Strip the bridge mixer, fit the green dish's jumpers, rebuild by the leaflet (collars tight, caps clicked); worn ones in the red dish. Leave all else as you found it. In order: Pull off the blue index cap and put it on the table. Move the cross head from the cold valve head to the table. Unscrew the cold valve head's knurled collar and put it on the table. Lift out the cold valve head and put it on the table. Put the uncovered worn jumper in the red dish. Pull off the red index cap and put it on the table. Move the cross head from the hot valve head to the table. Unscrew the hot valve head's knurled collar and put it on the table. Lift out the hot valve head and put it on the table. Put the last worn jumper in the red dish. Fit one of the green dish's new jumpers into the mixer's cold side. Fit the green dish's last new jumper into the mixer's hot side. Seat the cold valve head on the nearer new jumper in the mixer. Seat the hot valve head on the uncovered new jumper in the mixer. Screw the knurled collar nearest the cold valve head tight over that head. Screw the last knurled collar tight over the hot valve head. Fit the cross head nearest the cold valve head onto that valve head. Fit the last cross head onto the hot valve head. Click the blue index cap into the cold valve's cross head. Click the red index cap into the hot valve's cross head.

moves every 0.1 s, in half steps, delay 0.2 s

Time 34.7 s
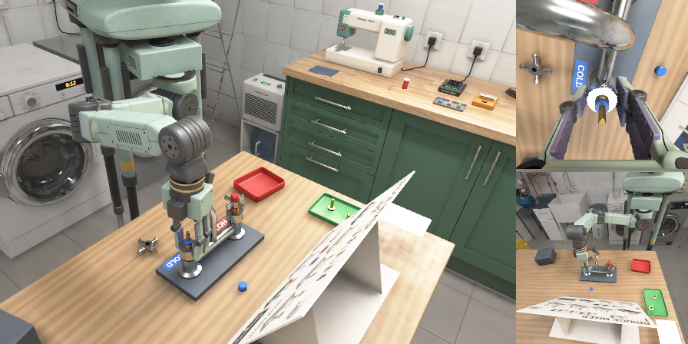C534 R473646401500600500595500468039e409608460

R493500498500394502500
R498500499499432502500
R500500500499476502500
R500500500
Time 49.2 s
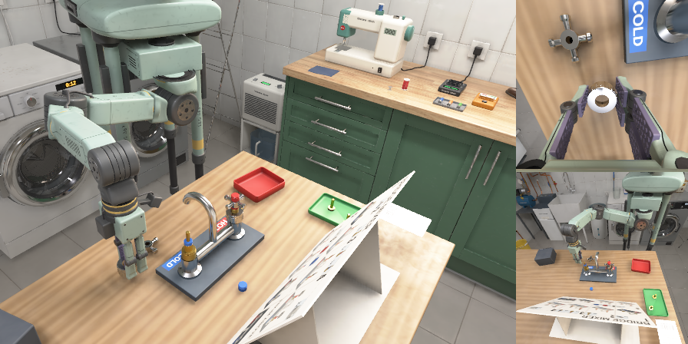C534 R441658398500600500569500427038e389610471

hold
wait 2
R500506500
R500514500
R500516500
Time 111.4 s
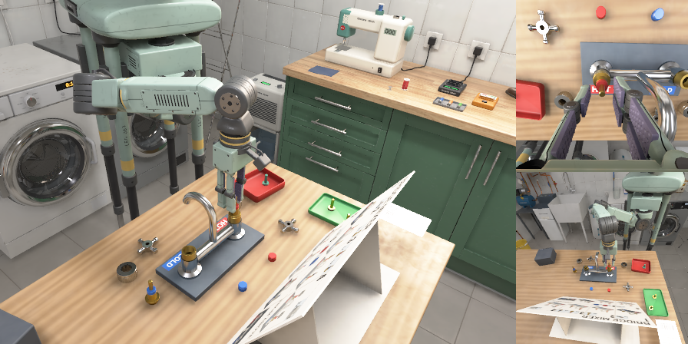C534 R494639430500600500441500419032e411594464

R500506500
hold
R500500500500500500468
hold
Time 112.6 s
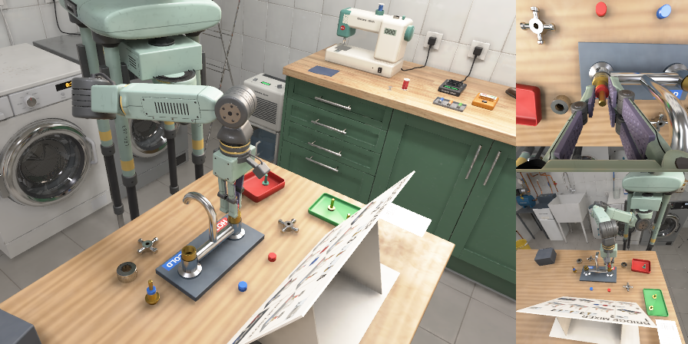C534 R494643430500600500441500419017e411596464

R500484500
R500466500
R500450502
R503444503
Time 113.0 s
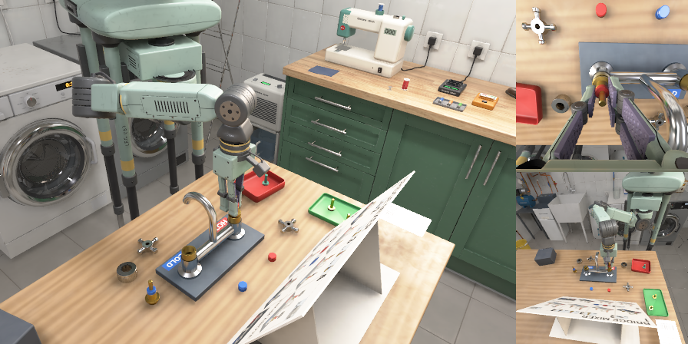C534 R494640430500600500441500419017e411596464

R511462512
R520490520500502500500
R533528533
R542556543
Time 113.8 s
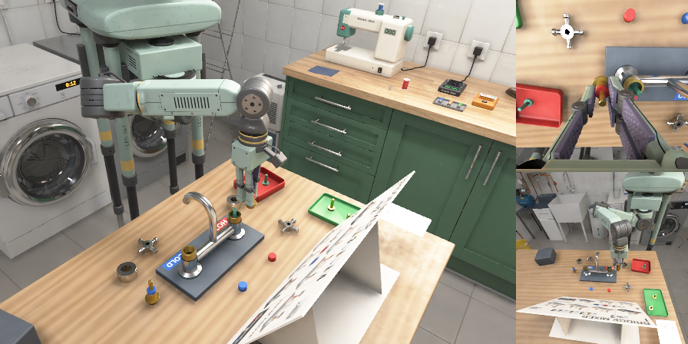C534 R504644441500600500441500420017e416595462

R520536522
R512522514
R505510505
hold
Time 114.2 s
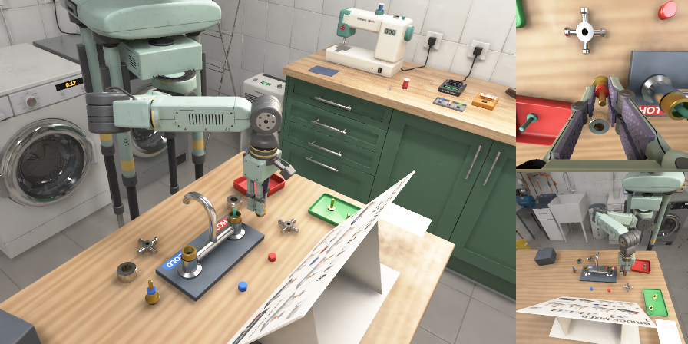C534 R510654447500600500441500420017e420602458

hold
R500506500
R500514500
R500516500
R500514500
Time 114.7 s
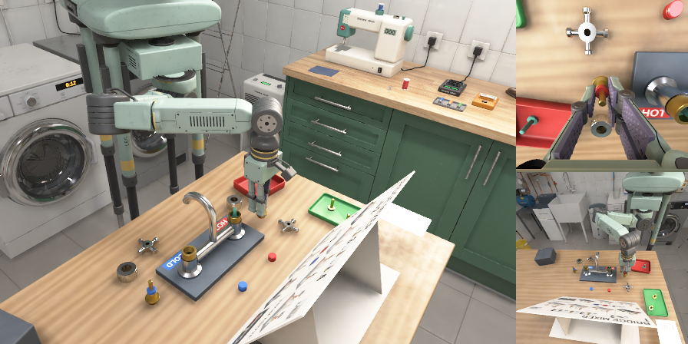C534 R510656448500600500441500420017e420603458

R500512500
R500508500500502500512
hold
hold
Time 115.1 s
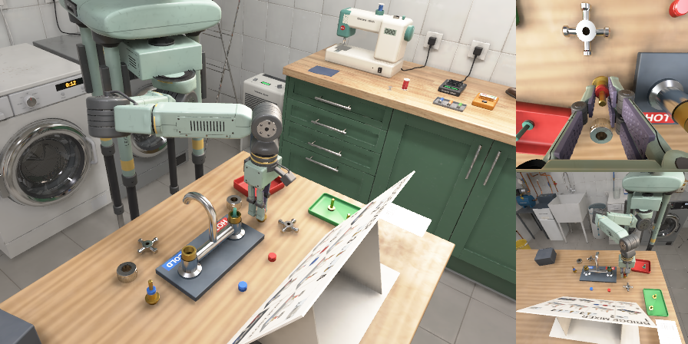C534 R510659448500600500441500420017e420604458

hold
hold
hold
R500486500
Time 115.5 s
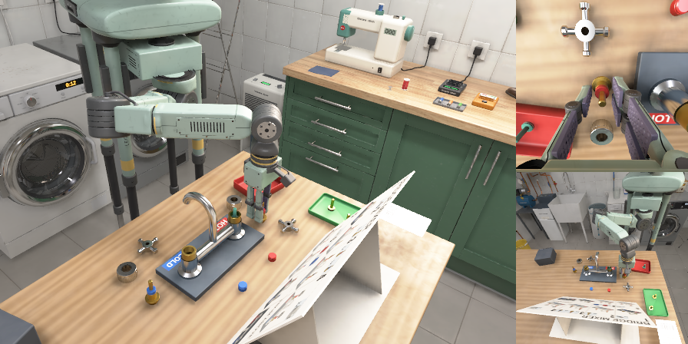C534 R510659448500600500440500420029e420604457

R500468500
R498446500
R495428497500500500493
R486430485
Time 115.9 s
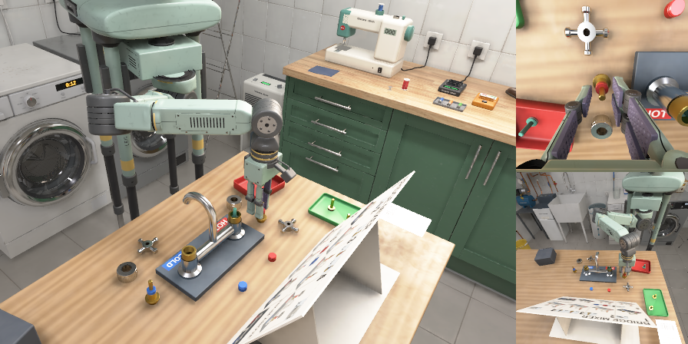C534 R510655448500600500440500420029e420602458

R471440468
R455452452
R444460442500498500500
R447474447
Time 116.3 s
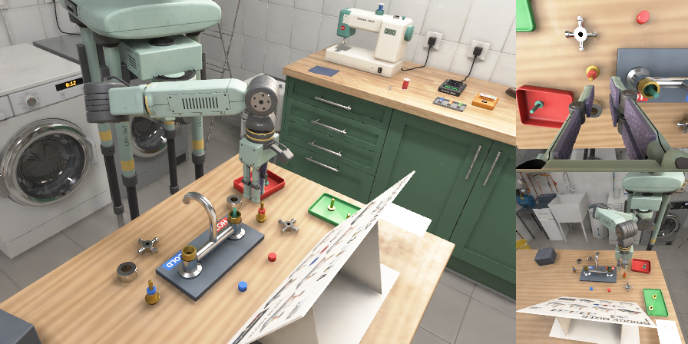C534 R506641443500600500440500420022e419597461

R456488456
R472496470
R483498482
R492500492
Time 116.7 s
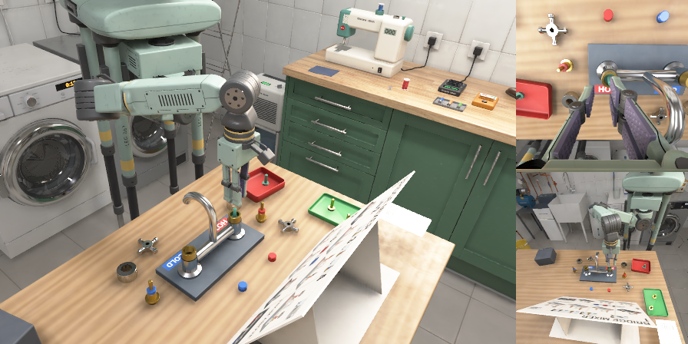C534 R495636432501600500441500420022e413597463

hold
hold
hold
R500512500
R500526500
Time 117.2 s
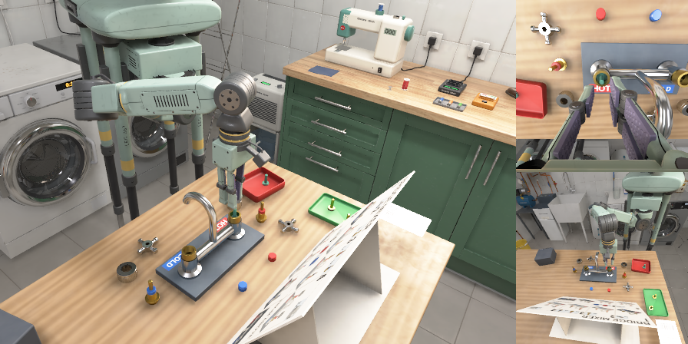C534 R493636430501600500441500420022e412597463

R500532500
R500530500500498500500
R500522500
R500514500
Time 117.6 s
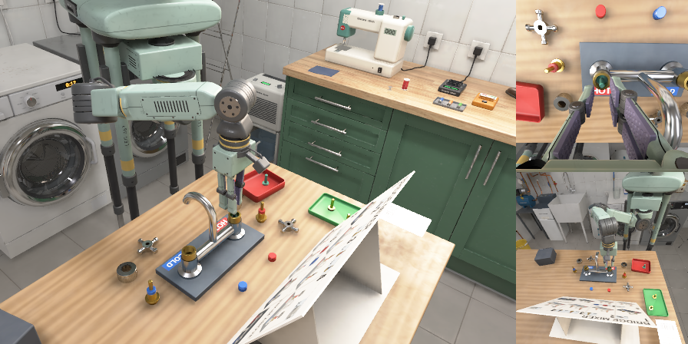C534 R494640430500600500441500420022e411599462

R500508500
hold
hold
R500498500500500500478
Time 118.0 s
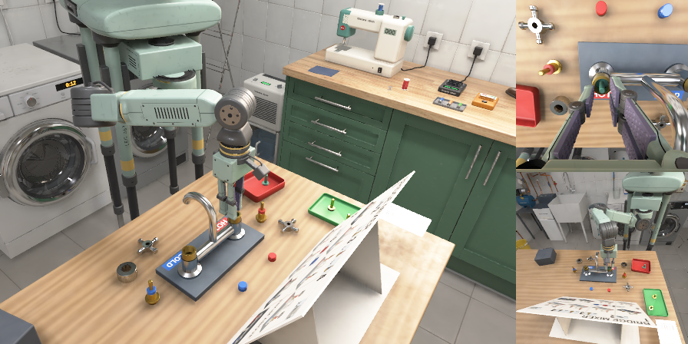C534 R494644430500600500441500419022e411601462

hold
R500500500
hold
hold
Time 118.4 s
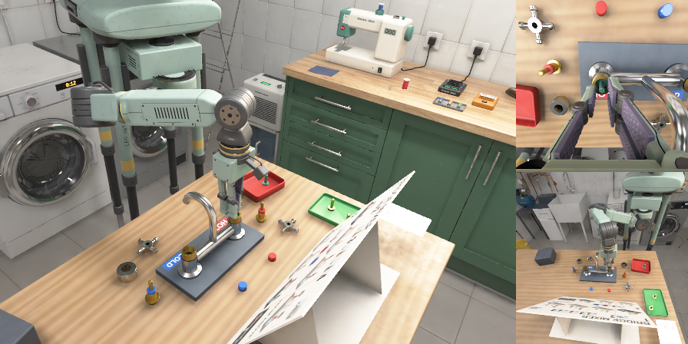C534 R494644430500600500441500419013e411600462

hold
hold
hold
hold
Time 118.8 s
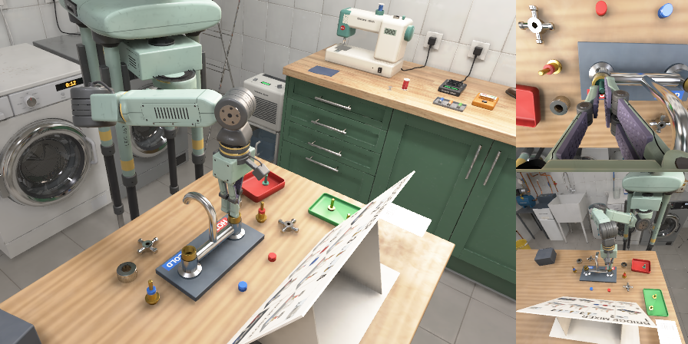C534 R494644430500600500441500419007e410600462

hold
R500484500
R500468502
R501456506
R503454512
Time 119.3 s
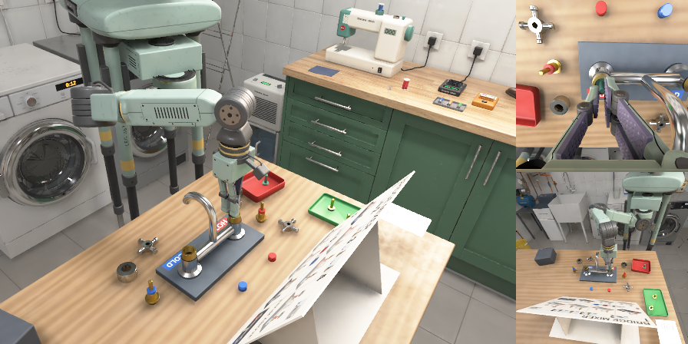C534 R494642430500600500441500419007e411600462

R510472532
R514498556
R520518578
R523528591
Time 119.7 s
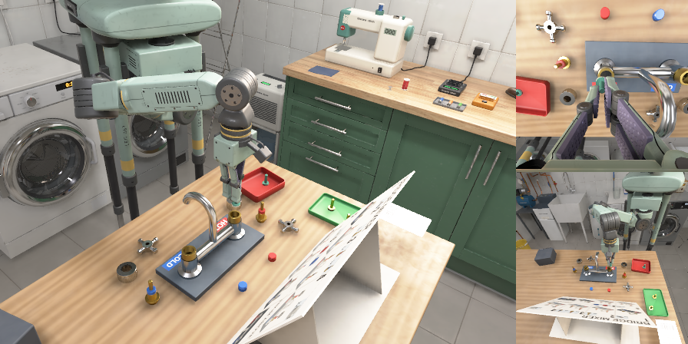C534 R494634434500600500441500419007e412596464

R524532595
R527532596
R527532598e515504492
R524528593e523528478
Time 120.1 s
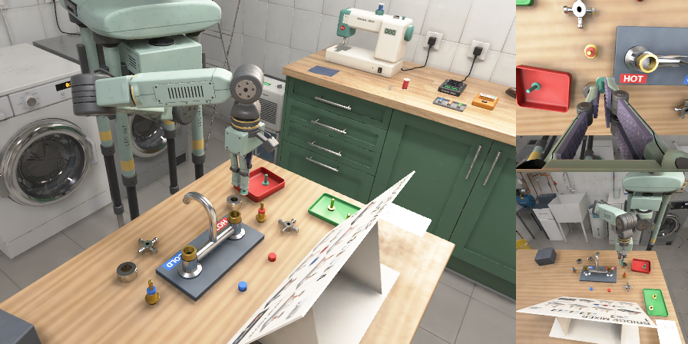C534 R499639452500600499441499419007e411594465

R521526581e527528477
R518522563
R511514545
R507508529
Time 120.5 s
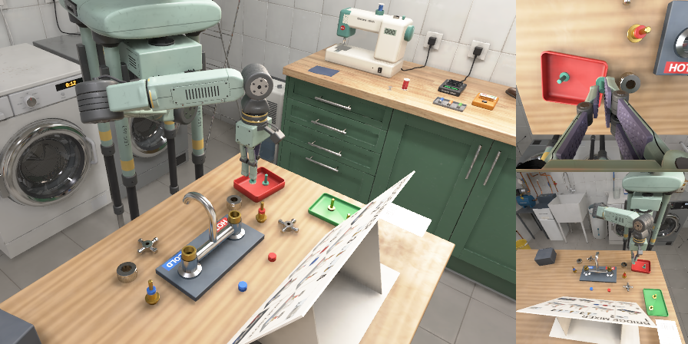C534 R504645472500600499441499419007e415597461

R503504512
R501502504
R500500500502500500500
hold
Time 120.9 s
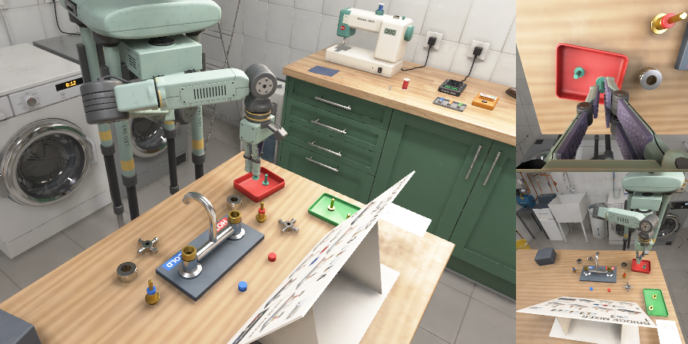C534 R506648479500600500441500419007e418597461

R500502500
R500512500
R500524500
R500532500
